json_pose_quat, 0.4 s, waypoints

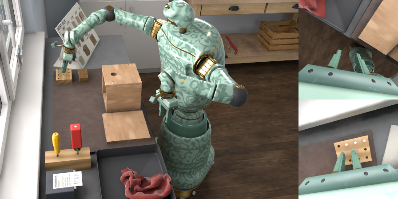R 656 -373 88, 28 -7 -96, -30 -95 -1, 20. L 419 343 186, 0 0 -100, 0 -100 0, 44. Base. Camera 1152 1381 1215, -42 -68 -59, -87 49 6
{"right": {"position": [0.656, -0.373, 0.088], "rotation": [0.015, 0.978, -0.150, 0.146], "gripper": 0.020}, "left": {"position": [0.419, 0.343, 0.186], "rotation": [0.000, 1.000, -0.001, 0.001], "gripper": 0.044}, "base": [0.000, 0.000, 0.000]}

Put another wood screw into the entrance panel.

{"right": {"position": [0.656, -0.371, 0.066]}, "left": {"position": [0.419, 0.344, 0.186]}}
